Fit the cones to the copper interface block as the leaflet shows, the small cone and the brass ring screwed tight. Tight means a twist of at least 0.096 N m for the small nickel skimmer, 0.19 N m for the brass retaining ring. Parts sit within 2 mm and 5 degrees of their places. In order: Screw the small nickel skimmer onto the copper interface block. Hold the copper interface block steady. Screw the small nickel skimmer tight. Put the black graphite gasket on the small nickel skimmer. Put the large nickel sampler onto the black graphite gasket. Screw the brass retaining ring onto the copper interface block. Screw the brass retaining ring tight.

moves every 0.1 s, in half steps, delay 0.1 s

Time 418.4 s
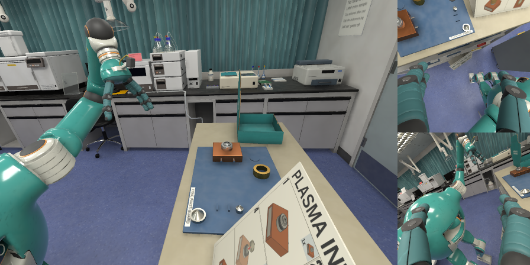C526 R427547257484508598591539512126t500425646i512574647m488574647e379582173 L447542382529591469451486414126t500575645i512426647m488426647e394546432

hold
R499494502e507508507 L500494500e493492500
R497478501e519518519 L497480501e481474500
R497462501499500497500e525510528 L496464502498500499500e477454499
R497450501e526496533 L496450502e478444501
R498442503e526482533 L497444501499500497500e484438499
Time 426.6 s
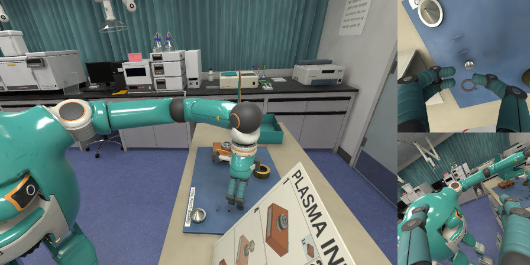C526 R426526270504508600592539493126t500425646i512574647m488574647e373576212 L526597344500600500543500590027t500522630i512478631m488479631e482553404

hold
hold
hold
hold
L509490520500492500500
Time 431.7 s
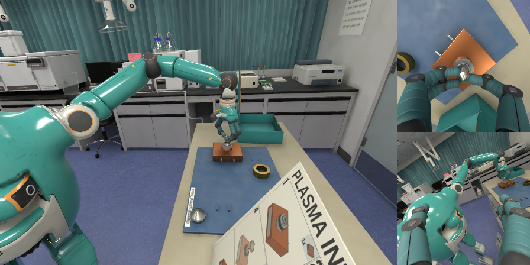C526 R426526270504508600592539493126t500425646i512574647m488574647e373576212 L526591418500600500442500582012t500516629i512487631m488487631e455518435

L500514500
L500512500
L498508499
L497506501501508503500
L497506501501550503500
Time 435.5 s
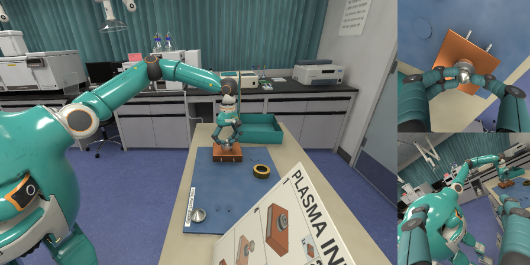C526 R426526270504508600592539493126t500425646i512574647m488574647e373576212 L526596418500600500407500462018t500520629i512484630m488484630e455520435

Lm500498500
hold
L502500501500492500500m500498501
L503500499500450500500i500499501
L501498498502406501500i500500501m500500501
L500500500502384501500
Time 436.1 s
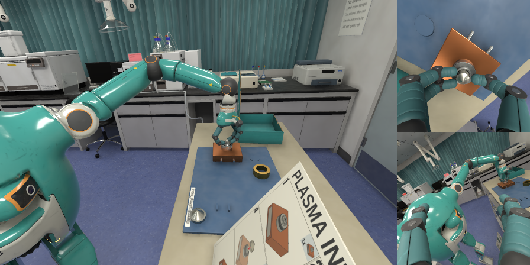C526 R426526270504508600592539493126t500425646i512574647m488574647e373576212 L526596418500600500414500449022t500521629i512482630m488482630e455520435

L500500500500380500500m500499500
L500500500500382500500m500499500
L500500500502382501500i500499500
L502500501502380501500
L502500501500382500500
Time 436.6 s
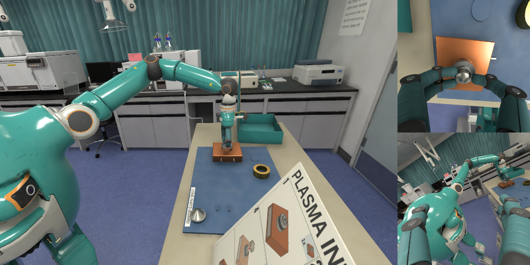C526 R426526270504508600592539493126t500425646i512574647m488574647e373576212 L526595418500600500507500400022t500521629i512482631m488481631e456520435

L500498500500380500500
L500498500500380500500
L500500500502380501500t500499501
L500500500501380503500
L502500501499382502500
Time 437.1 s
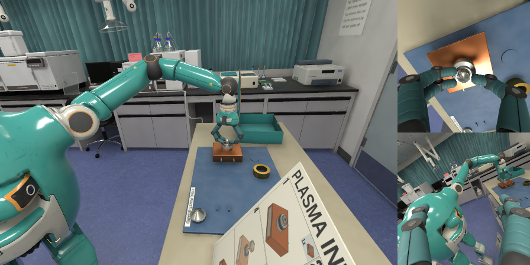C526 R426526270504508600592539493126t500425646i512574647m488574647e373576212 L526595418500600500593500463023t500521629i512481631m488481631e456519435

L502500501500382500500
L499498502502382501500
L497498501502382501500
L499500502502382501500
L500500500502382501500
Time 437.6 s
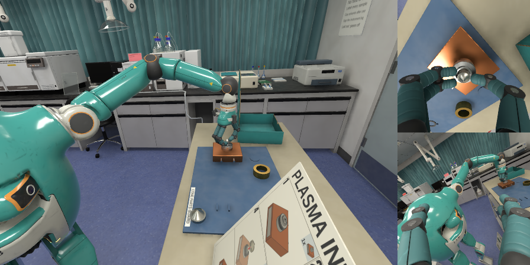C526 R426526270504508600592539493126t500425646i512574647m488574647e373576212 L526595418500600500574500567022t500520630i512481631m488481631e455519434

L500500500500380500500
L500500500500380500500t500496500i500504500m500504500
L498498499500380500500t500495500i500505500m500505500e499500502
L497498501501390503500i500505500m500505500
L498500499499432502500t500501500i500505500m500505500
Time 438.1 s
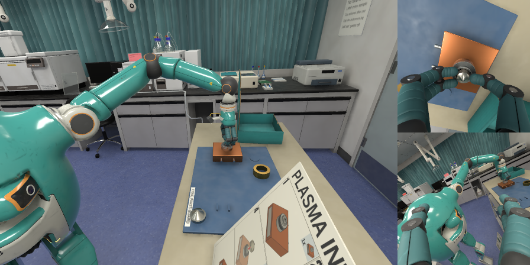C526 R426526270504508600592539493126t500425646i512574647m488574647e373576212 L526595418500600500471500596017t500517630i512484631m488483631e455518434

L500502500500474500500t500499498i500502499m500502499
Lt500492495i500505497m500507496
L499500502500508500500t500486491i500509494m500511493
L499500502500552500500t500489494i500507496m500510495
L502500501500596500500i500508496m500511495
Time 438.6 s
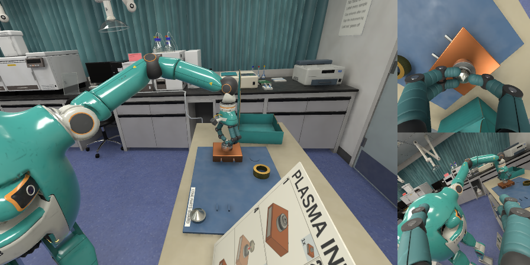C526 R426526270504508600592539493126t500425646i512574647m488574647e373576212 L526595418500600500445500584012t500516629i512487630m488485631e455518434

L502500501500616500500t500489494i500509496m500511494
L502500501498618499500t500487493i500510495m500513493
L501500498498620499500t500486492i500511494m500514492
L501500498498620499500i500512493
L501500498498620499500
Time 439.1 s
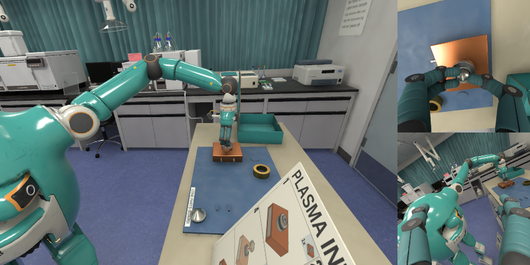C526 R426526270504508600592539493126t500425646i512574647m488574647e373576212 L526595418500600500542500591012t500515629i512487630m488485631e456519434

L501500498499620497500i500511494
L499500497499620497500
L499500497500622500500
L499500497500620500500
L499500497498618499500t500487492i500510494m500513492
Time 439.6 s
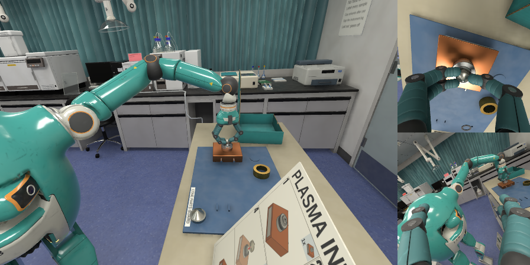C526 R426526270504508600592539493126t500425646i512574647m488574647e373576212 L526595418500600500600500500012t500515629i512487630m488485631e456520435

L498500496498620499500t500487493
L498500496498622499500i500510495
L498500496498620499500t500488493
L497500498498618499500
L497500498498620499500
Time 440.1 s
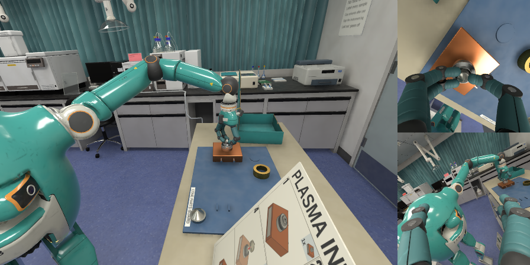C526 R426526270504508600592539493126t500425646i512574647m488574647e373576212 L527595418500600500545500410012t500515629i512487630m488485631e456520435

L497500498500620500500
L497500498500620500500
L496500500498622499500
L496500500498620499500
L497500501500612500500
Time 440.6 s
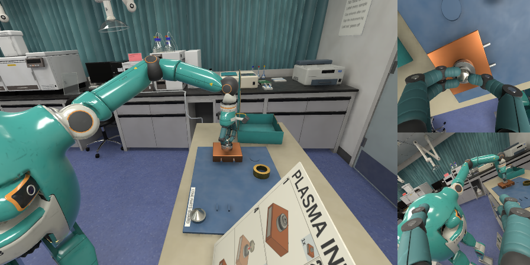C526 R426526270504508600592539493126t500425646i512574647m488574647e373576212 L526595418500600500438500421012t500515629i512487631m488485631e455520435

L497500501500570500500
L497500501500524500500
hold
hold
Lt500494497i500505497m500507496
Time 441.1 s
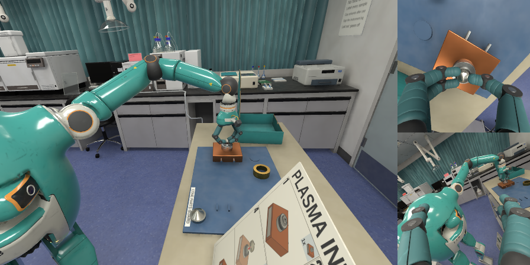C526 R426526270504508600592539493126t500425646i512574647m488574647e373576212 L526595418500600500407500464012t500515629i512487631m488485631e455519435

Lt500500499i500501500m500501500
Lt500502500i500499500m500498500
Lt500503500i500497500m500497500
Lt500504500i500496500m500496500
Li500496500m500496500
Li500497500m500498500
Li500497500
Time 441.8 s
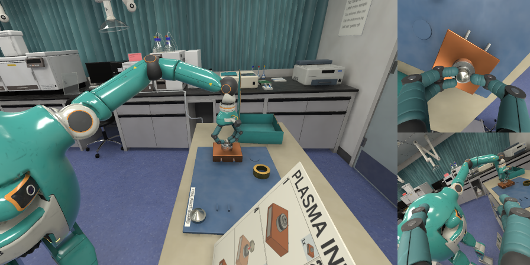C526 R426526270504508600592539493126t500425646i512574647m488574647e373576212 L526595418500600500407500464021t500520629i512482631m488481631e455519435

hold
Li500499500
Lm500500499
hold
L500500500500474500500
L501500498500426500500
L501500498500392500500
L500500500500382500500
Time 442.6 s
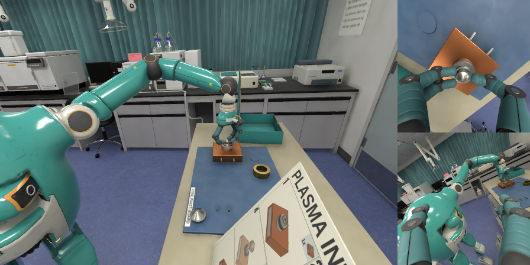C526 R426526270504508600592539493126t500425646i512574647m488574647e373576212 L526595418500600500419500441023t500520629i512481631m488481630e455519435

L502498501502382501500
L503500499502382501500
L501502498500380500500
L500500500500380500500
L502498501500380500500
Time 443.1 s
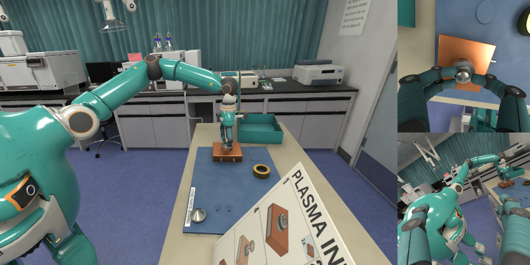C526 R426526270504508600592539493126t500425646i512574647m488574647e373576212 L526595418500600500516500401023t500520629i512481631m488481630e456519435

L502500501502380501500
L502500501501380503500
L499500502500382500500
L499500502500382500500e501502503
L500500500502380501500
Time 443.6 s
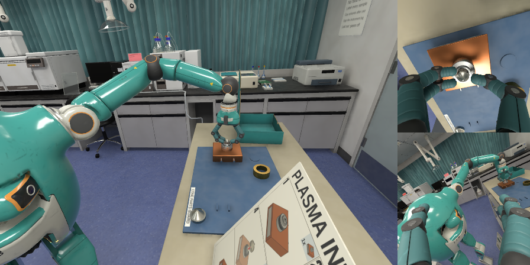C526 R426526270504508600592539493126t500425646i512574647m488574647e373576212 L526595418500600500596500473023t500520629i512481631m488481630e456519434

L500500500502380501500
L498502503502380501500
L500500500500382500500
L500500500500382500500
L499500502500380500500
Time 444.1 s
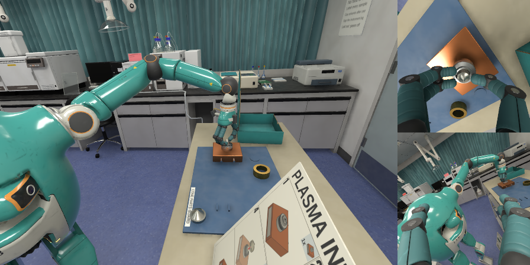C526 R426526270504508600592539493126t500425646i512574647m488574647e373576212 L526595418500600500567500574023t500520629i512481631m488481630e455519435

L499500502501380503500
L498500499501380503500t500495500i500505499m500505500
L498500499500380500500
L498500499500408500500i500505500m500505500
L500498500500456500500t500502500i500505500m500505500
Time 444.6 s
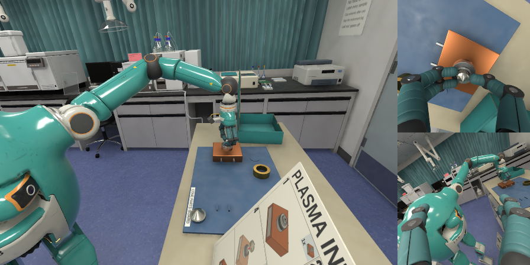C526 R426526270504508600592539493126t500425646i512574647m488574647e373576212 L526595418500600500461500592016t500517629i512484630m488484630e455518434

Lt500502500i500502500m500501500
Lt500496498i500503498m500504498
L500500500500526500500t500490495i500506496m500507496
L500500500500574500500t500486492i500509494m500511494
L502500501500608500500t500491495i500507496m500509495
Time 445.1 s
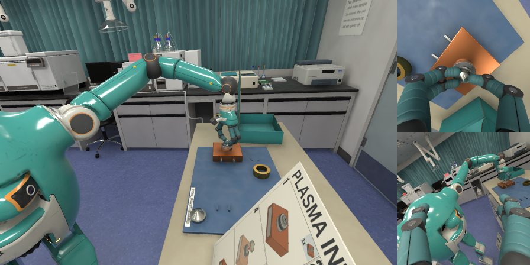C526 R426526270504508600592539493126t500425646i512574647m488574647e373576212 L526595418500600500450500587012t500516629i512487630m488486631e455518434

L502500501498618499500t500489494i500510495m500511494
L500500500498620499500t500487493i500511495m500513494
L501500498499620497500t500486492i500512494m500514493
L501502498501620498500t500485491i500512493m500514492
L501502498500620500500t500486491
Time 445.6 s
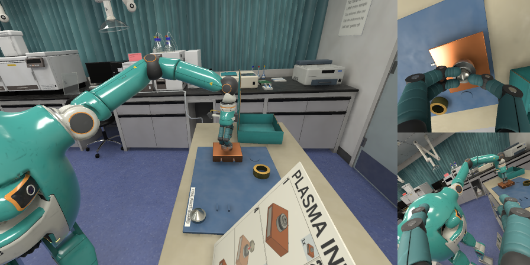C526 R426526270504508600592539493126t500425646i512574647m488574647e373576212 L526595418500600500552500585012t500516629i512488630m488486631e455519434

L501502498500620500500t500487492i500511494m500513493
L501502498498620499500i500510494m500512493
L499502497498620499500
L499502497498620499500t500488493
L499502497500620500500i500509495
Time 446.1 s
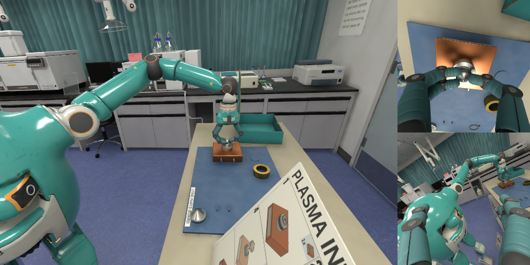C526 R426526270504508600592539493126t500425646i512574647m488574647e373576212 L526595418500600500598500479012t500516629i512488630m488486631e456519435

L499502497500622500500
L498502496498620499500
L498502496498620499500
L498502496498618499500m500511494
L497502498498620499500
